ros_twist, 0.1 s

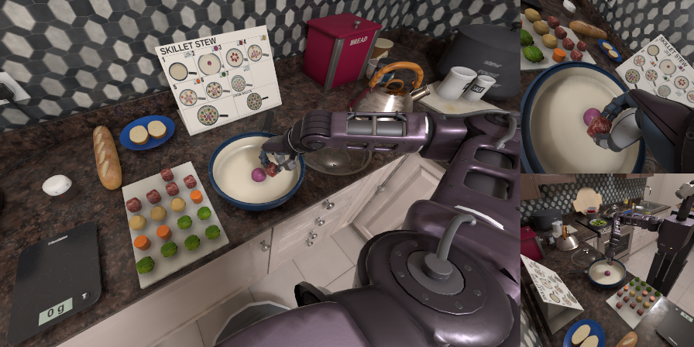R 425 -256 94, 0 0 -100, 95 33 0, 25, tips 13 20 104, 20 57 105, 5 58 105, -9 36 47, -18 35 43. Base. Camera 114 -41 541, 54 -30 -79, -50 -87 0

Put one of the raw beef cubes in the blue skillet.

twist: {linear: {x: 0.001, y: -0.003, z: -0.026}, angular: {x: 0.00, y: 0.00, z: 0.00}}
gripper: {position: 0.010}
thumb: {thumb_x: 0.000, thumb_y: 0.000, thumb_z: 0.000}
index: {index_x: 0.000, index_y: 0.000, index_z: 0.000}
middle: {middle_x: 0.000, middle_y: 0.000, middle_z: 0.000}
ring: {ring_x: 0.000, ring_y: 0.000, ring_z: 0.000}
little: {little_x: 0.000, little_y: 0.000, little_z: 0.000}
cmd_vel: {linear: {x: 0.000, y: 0.000}, angular: {z: 0.00}}
